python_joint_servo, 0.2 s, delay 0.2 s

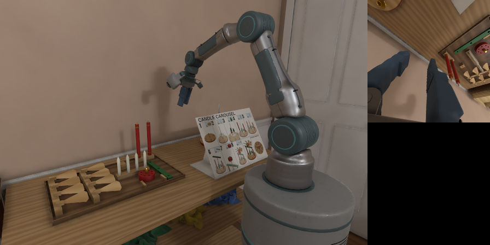R joints -5 22 90 11 53 -34, 645 90 304, 26 18 -95, -54 84 1, 44. Torso joints 154. Base. Camera -388 686 507, 83 -49 -25, -51 -86 0
arm.servo_j([-0.083, 0.377, 1.570, 0.197, 0.918, -0.587])
arm.gripper.move(0.044)
torso.move(0.154)
base.move(0.000, 0.000, 0.000)

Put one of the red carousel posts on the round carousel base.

arm.servo_j([-0.291, 0.491, 1.440, 0.045, 0.933, -0.111])
